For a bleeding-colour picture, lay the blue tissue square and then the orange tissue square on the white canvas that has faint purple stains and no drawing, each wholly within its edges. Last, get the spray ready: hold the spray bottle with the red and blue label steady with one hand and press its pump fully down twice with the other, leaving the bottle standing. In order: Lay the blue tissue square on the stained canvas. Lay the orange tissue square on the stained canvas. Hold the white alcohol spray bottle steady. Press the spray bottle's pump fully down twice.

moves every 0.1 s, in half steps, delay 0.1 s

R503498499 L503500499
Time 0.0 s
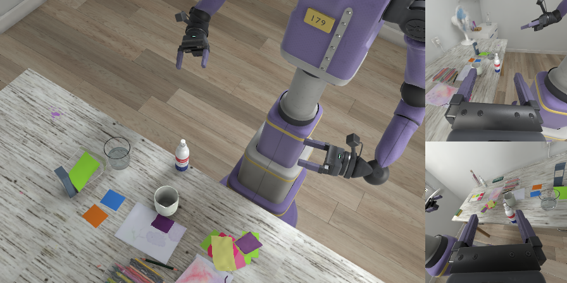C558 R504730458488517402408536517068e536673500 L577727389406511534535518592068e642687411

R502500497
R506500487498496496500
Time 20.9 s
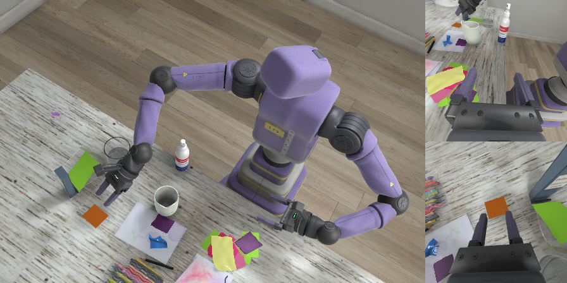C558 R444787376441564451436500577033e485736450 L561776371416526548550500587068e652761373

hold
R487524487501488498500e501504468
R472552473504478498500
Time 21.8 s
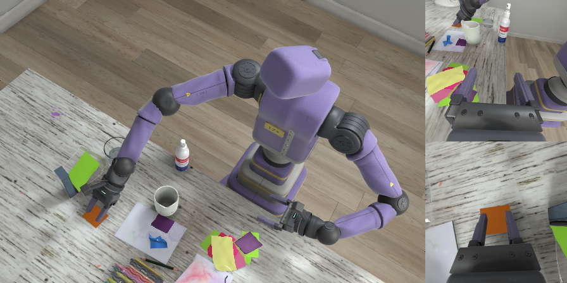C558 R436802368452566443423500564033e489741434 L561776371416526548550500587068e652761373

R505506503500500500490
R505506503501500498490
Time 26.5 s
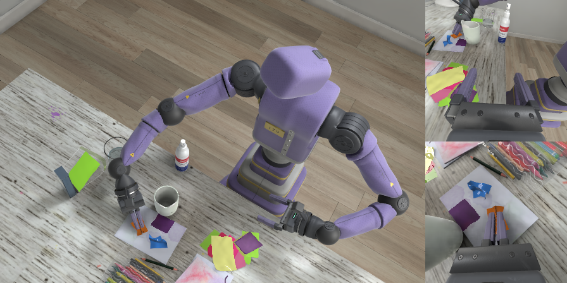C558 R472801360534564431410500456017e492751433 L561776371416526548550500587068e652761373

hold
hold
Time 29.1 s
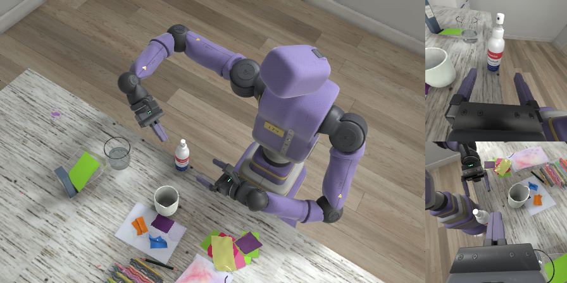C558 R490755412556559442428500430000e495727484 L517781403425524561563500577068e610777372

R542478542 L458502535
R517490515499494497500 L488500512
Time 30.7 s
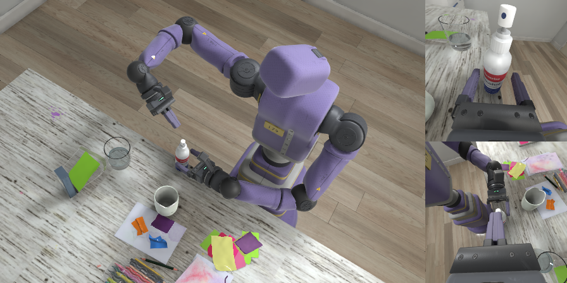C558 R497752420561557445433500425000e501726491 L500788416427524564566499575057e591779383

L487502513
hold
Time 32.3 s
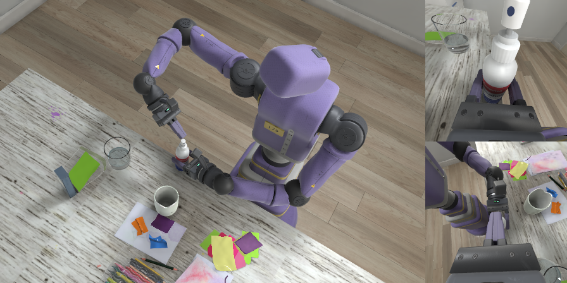C558 R502760415562557445433500425000e499726490 L498789419427524564566500575040e589779384

R505536499
R503524502
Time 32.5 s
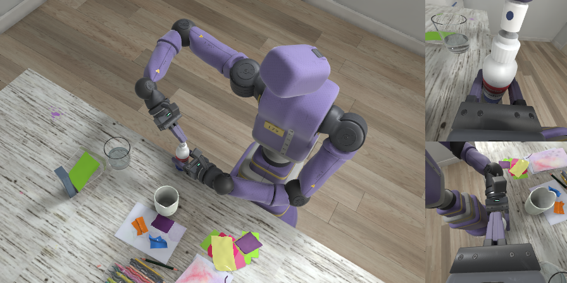C558 R502763414562556445433500425000e499726489 L498789419427524564566500575040e588779384

hold
R502516501
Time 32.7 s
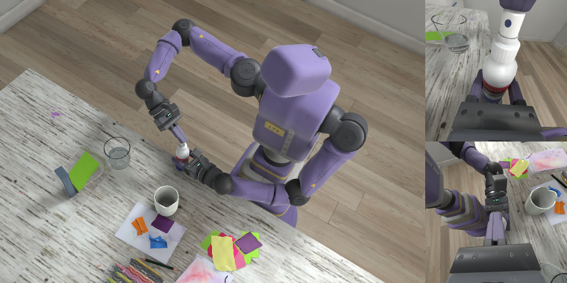C558 R502764415562556444433500425000e499726489 L498789419427524564566500575040e588778384

hold
hold
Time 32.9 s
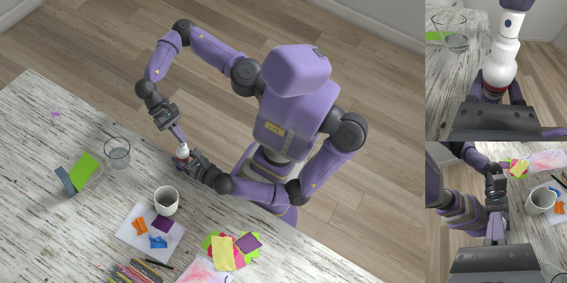C558 R502764415562555444433500425000e499726489 L498789419427524564566500575040e588778384

R504508500
R504498500
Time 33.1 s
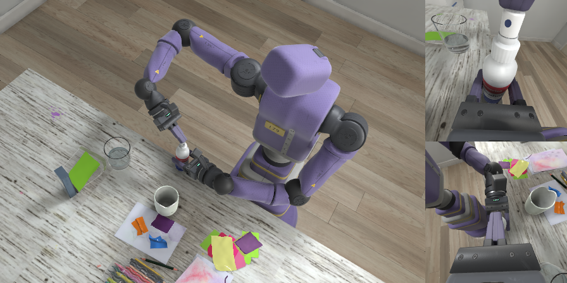C558 R502764415562555444433500425000e499726489 L498789419427524564566500575040e588778384

R504486500
R504480500
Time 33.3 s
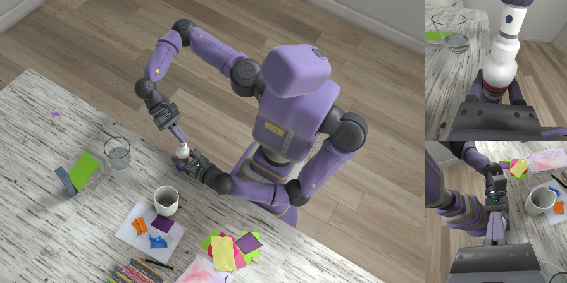C558 R502762415562556445433500425000e499726489 L498789419427524564566500575040e588779384

hold
R504498500
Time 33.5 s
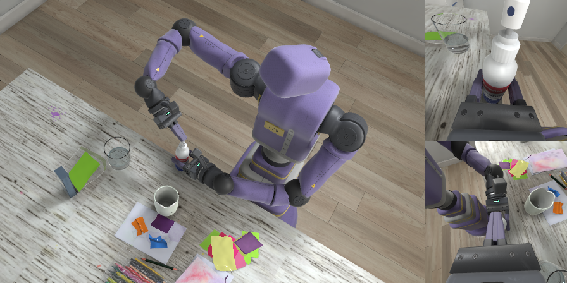C558 R502761414562557445433500425000e499726490 L498789419427524564566500575040e588779384

R503518502
R503532502
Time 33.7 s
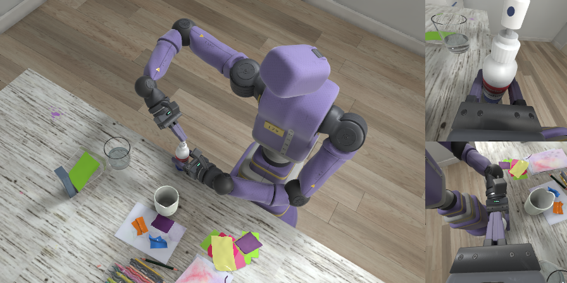C558 R502762415562557445433500425000e499726490 L498789419427524564566500575040e589779384

R503524502
R503516502
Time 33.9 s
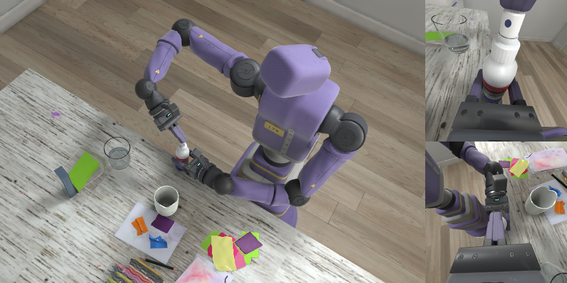C558 R502764415562556445433500425000e499726490 L498789419427524564566500575040e588779384

hold
R503516499
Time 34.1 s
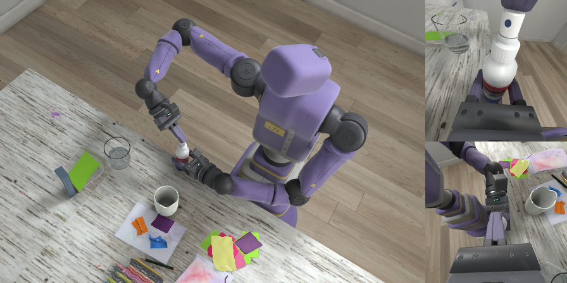C558 R502764415562555444433500425000e499726490 L498789419427524564566500575040e588778384

L503498499500500500490
R503508499
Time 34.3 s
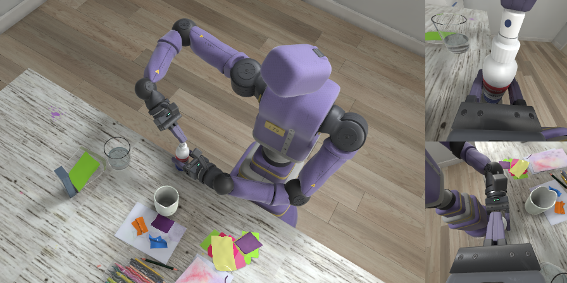C558 R502764415562555444433500425000e499726489 L498789419427524564566500575040e588778384

R503498499
R503474499
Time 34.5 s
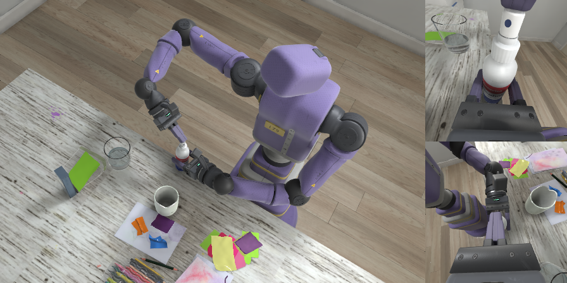C558 R502763415562556445433500425000e499726489 L498789419427524564566500575040e588779384

R500454504502500504524 L503498499500500500528
R478448524
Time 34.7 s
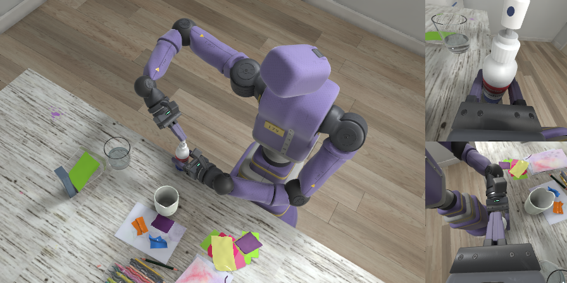C558 R502760415562557445433500425000e499726490 L497789418427524564566500575040e588779384

R456456546500500500540
R445464556498500499540
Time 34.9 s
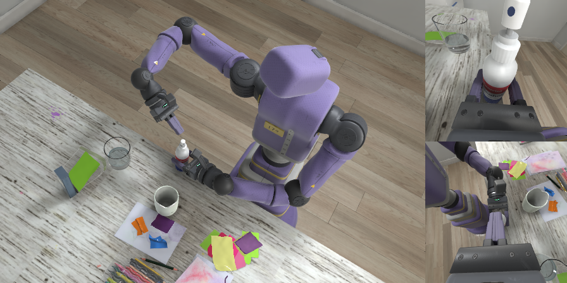C558 R498754418561557445433500425006e500725491 L497789418427524564566500575048e588779384

R445470553500500500537 L503498502
R466480533
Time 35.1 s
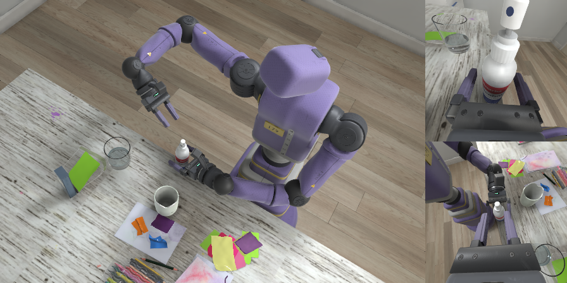C558 R491751424561557445433500426035e501725492 L497789418427524564566500575068e588779384

L505496499
R503498502 L521488485
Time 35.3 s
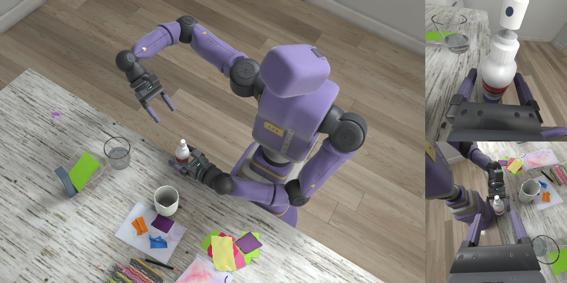C558 R488749427561557445433500426050e501725491 L498789418427524564566500575068e589779384

L536480471
L544476466
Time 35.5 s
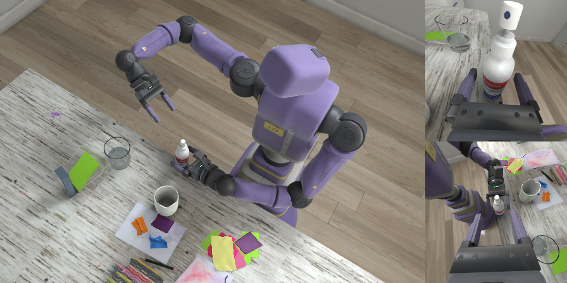C558 R488749427561557445433500425050e501725491 L501787415427524564566500575068e592779381

L544476466
L543476468
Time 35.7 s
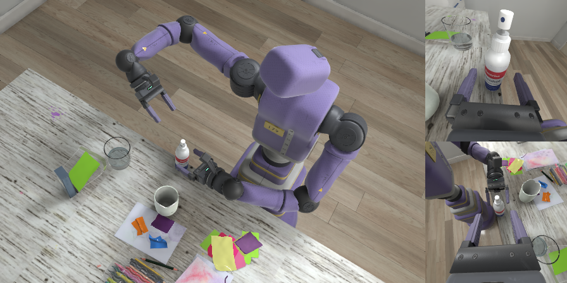C558 R488749427561557445433500425050e501725491 L506784411427524564566500575068e597779378

L540476468
L526484481
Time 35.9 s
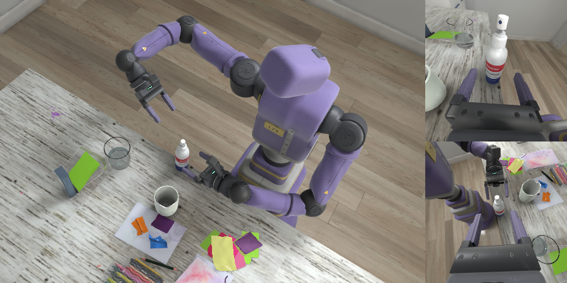C558 R488749427561557445433500425050e501725491 L509783408427524564566500576068e599779377

hold
hold
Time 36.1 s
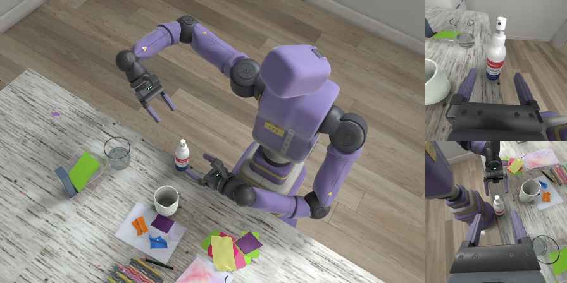C558 R488749427561557445433500425050e501725491 L511781407427524564566500575068e602778375

hold
hold
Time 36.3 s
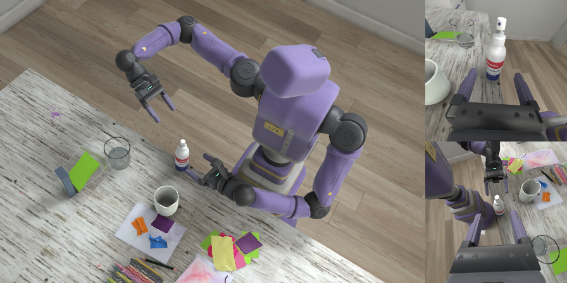C558 R488749427561557445433500425050e501725491 L511781407427524564566500575068e602778375

hold
L503498499
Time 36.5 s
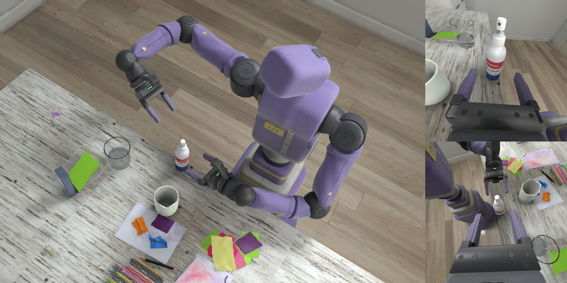C558 R488749427561557445433500425050e501725491 L511781407427524564566500575068e602778375

R503500499
hold
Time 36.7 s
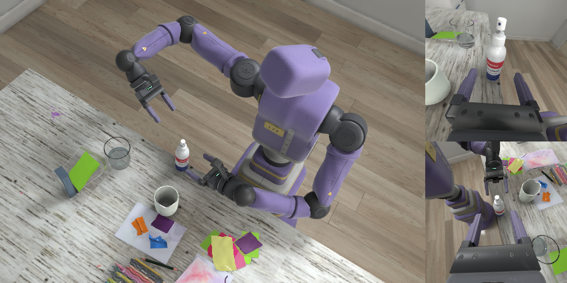C558 R488749427561557445433500425050e501725491 L511781407427524564566500575068e602778375

hold
hold
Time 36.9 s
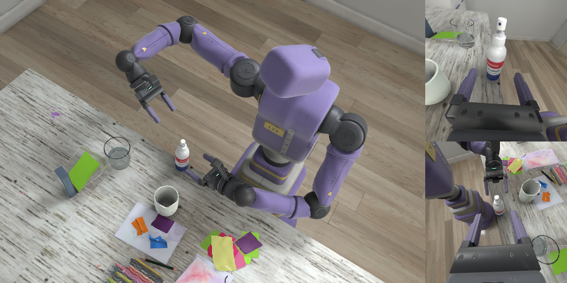C558 R488750427561557445433500425050e501725491 L511781406427524564566500575068e602778375

hold
hold
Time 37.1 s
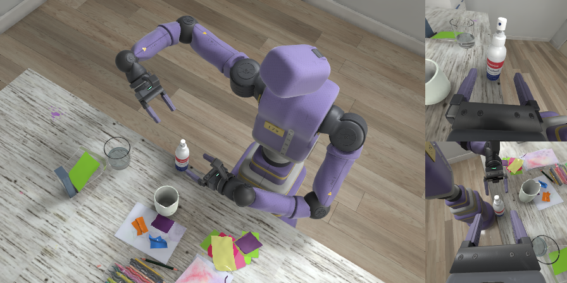C558 R488750427561557445433500425050e501725491 L511781406427524564566500575068e602778375

hold
hold
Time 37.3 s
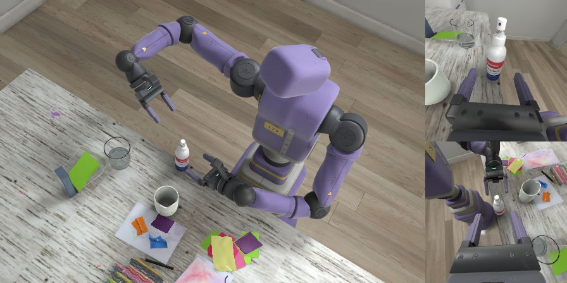C558 R488750427561557445433500425050e501725491 L511781406427524564566500575068e602778375

hold
hold
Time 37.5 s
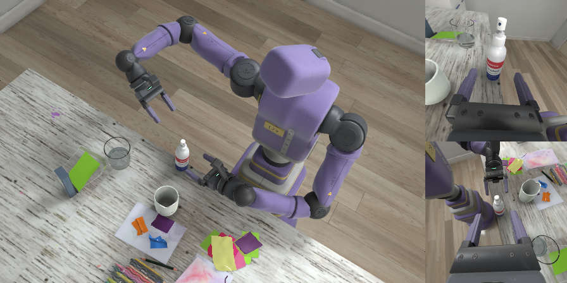C558 R488750427561557445433500425050e501725491 L511781407427524564566500575068e602778375

hold
hold
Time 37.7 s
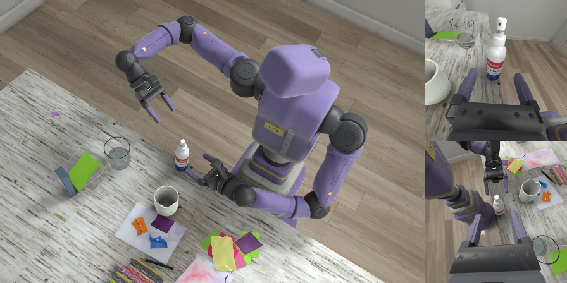C558 R488750427561557445433500425050e501725491 L511781407427524564566500575068e602778375

hold
hold
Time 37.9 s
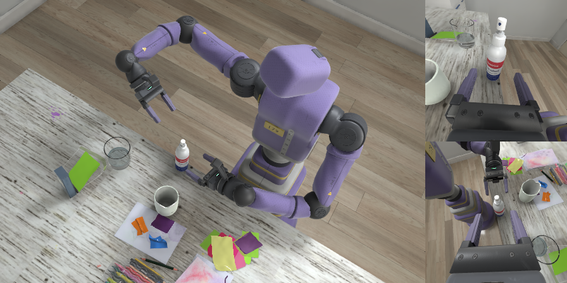C558 R488750427561557445433500425050e501725491 L511781407427524564566500575068e602778375

hold
hold
